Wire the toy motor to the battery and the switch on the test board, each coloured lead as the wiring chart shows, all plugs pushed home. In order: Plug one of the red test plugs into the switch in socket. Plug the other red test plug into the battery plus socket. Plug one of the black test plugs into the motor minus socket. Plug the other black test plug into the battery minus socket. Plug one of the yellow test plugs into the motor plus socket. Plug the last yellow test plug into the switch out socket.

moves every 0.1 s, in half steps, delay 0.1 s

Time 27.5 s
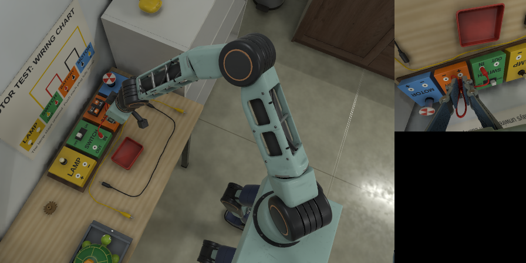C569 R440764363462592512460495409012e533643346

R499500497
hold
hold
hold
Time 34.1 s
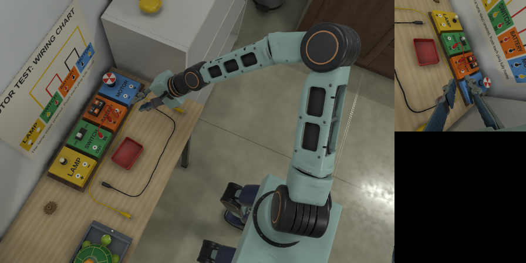C569 R467750371433574509442441556025e575637349

R524528524459566519500
R522532523459568519500e523538521
R521536525459568519500e518540521
R517538520459566519500e517546524
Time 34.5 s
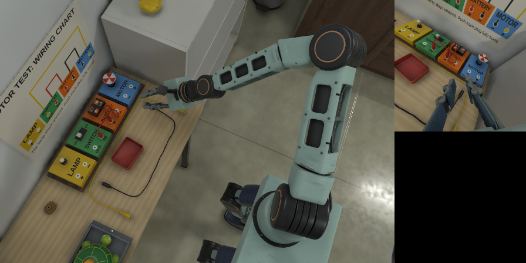C569 R472756376431569521488460591025e581645354

R513542518459566517500e516554526
R512544515462562516500e511560526
R508544511468552515500e508558524
R504538509478538511500
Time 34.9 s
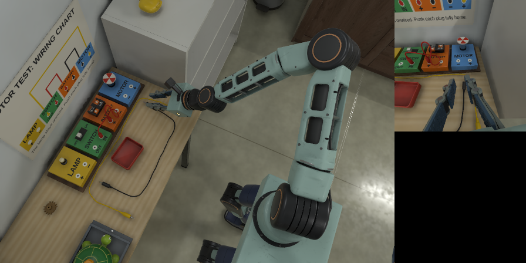C569 R475766380434568533537490593025e584658359

R501530507488522505500
R501520503495510502500
R501510503497504501500
hold
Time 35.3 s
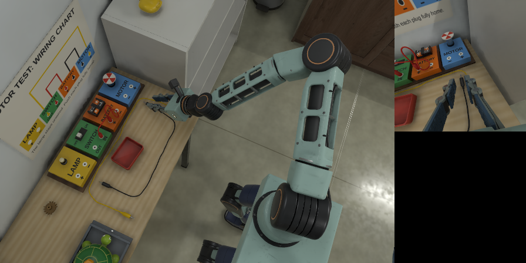C569 R476771381437568537550500587025e584664362

R500500500
hold
R500500500
R495506502
R488514505
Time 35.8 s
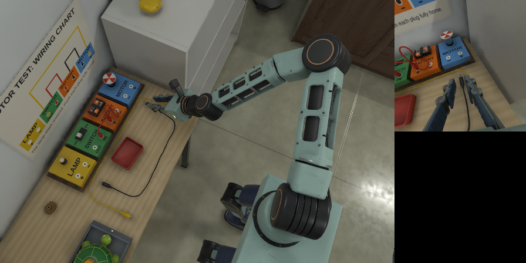C569 R475772382437568537550500586025e584665362

R484522510501498498500
R482530509
R486530506
R492526503
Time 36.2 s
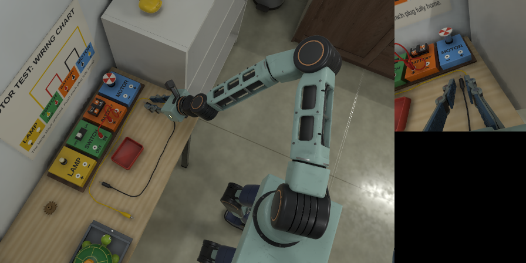C569 R472778383437569536549500587025e580670364

R496518503
R499510502
hold
R500502500
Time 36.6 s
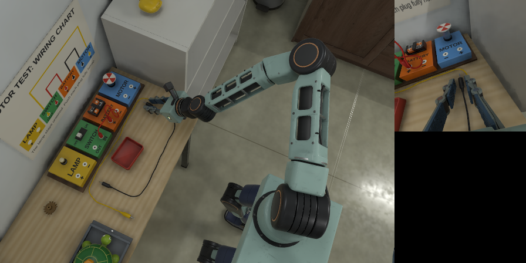C569 R471780384437568536550500587025e580673364

R500502500500500500475
hold
hold
hold
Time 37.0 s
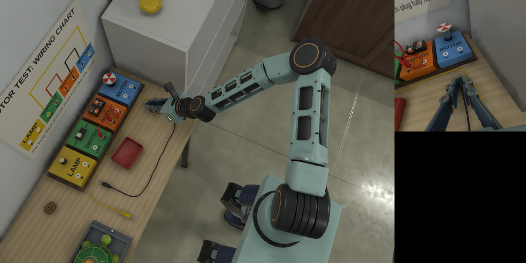C569 R471780384437568536549500587012e580673364

R500500500
R500492500
R500482500
R500470500
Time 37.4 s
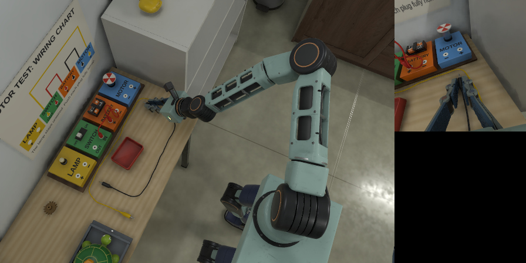C569 R471778384437568536550500587011e580671364

R500464500
R500468500
R500478500
R500488500
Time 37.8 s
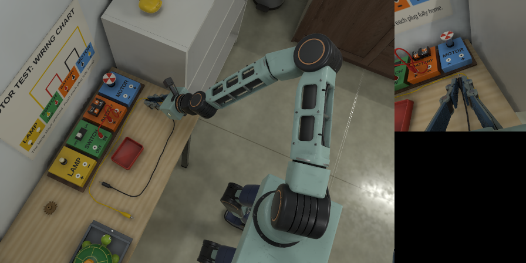C569 R471772383437569536550500587011e580664362

hold
hold
hold
R497492501504496497500
R497482501510488494500
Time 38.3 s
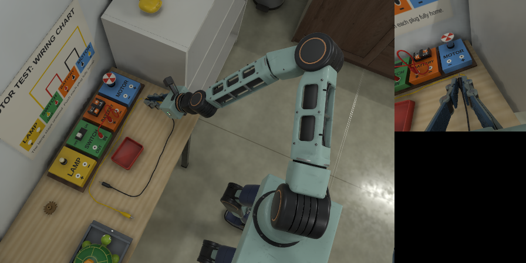C569 R471771384437569536549499587011e580663362

R496474498520476488500
R496468500530466482500
R491466500540454476500
R488466501547444470500
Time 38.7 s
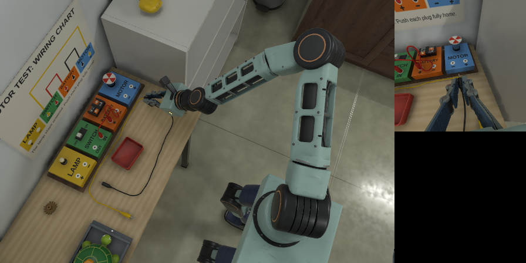C569 R470765383437569536529479593011e573651358

R488470501551440468500
R487472500552440466500
R484478501551440468500
R481482501551440468500
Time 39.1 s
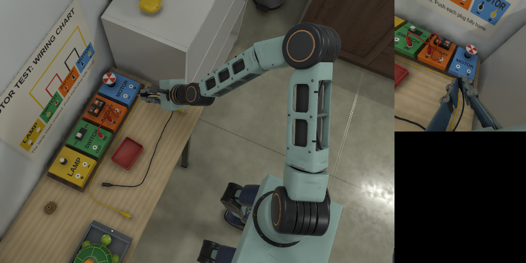C569 R467759383438571534479443580011e561638350

R479486501551440468500
R479488501552440466500
R478492502551440468500
R476494503552440469500
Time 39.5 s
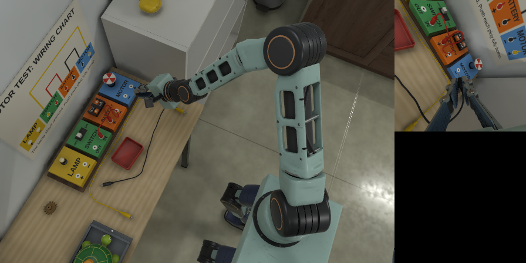C569 R463756383440573533436431534011e549632343

R476500503552440469500
R476504503552440466500
R477506506552440466500
R477510506551440468500
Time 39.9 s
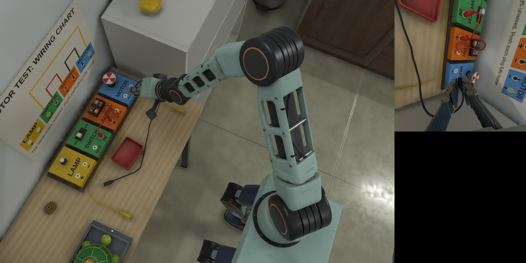C569 R458757384442573535419448475011e536630336

R478516507550442470500
R477520509550444470500
R477522509542452475500
R480522508533462479500
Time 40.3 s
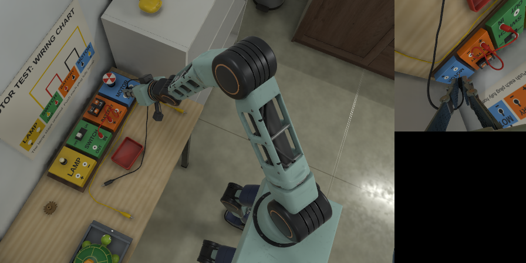C569 R453760386443573537432484428011e523633331

R487518507521476486500
R491514504511488492500
hold
hold
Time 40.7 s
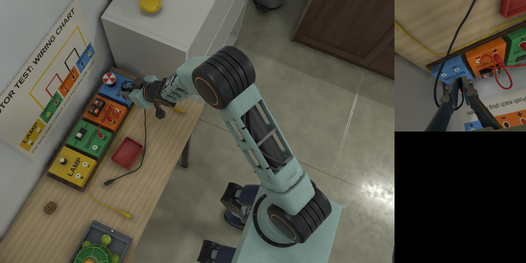C569 R450764387443573538444500417011e518636329

R500500500500500500500
hold
hold
R502504501
R501508503502498501500
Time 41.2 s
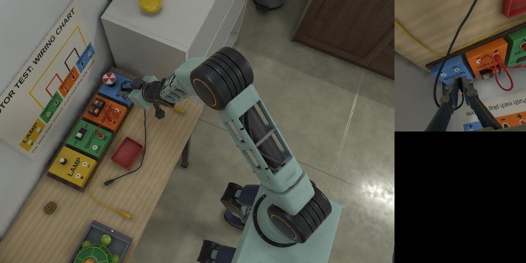C569 R450764387443573538444500417011e518636329

R501510503
R501510503
R501508503501500498500
R500508500
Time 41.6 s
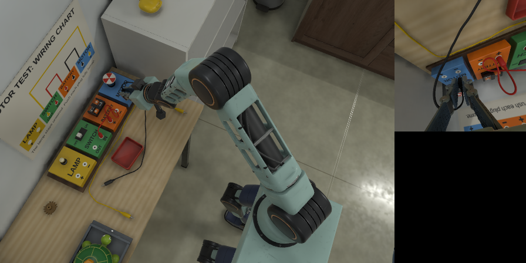C569 R450766388443573538445501416011e517638330

R500510500
R500510500
R500510500
R500512500
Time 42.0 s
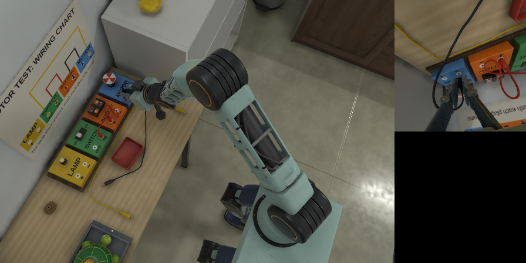C569 R450768388443573538445501416011e516639330

R500516500500500500500
R500520500
R501526498
R500524500
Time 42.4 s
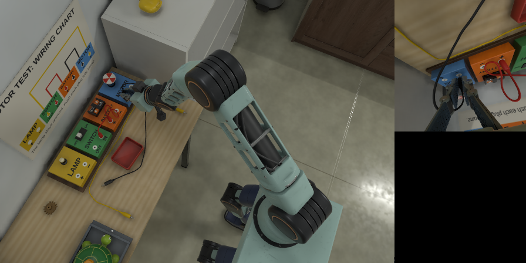C569 R450770388443572539445501416012e515641331

R500520500
R500524500
R500524500
R500520500
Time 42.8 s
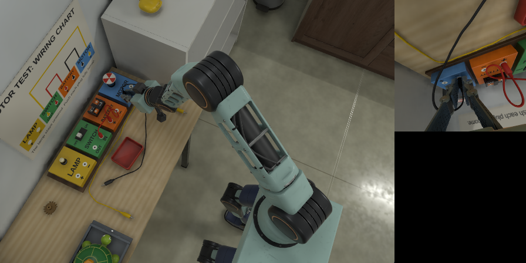C569 R450771388442571539445501416012e514642331

R500516500
R500512500
R500506500
R500502500
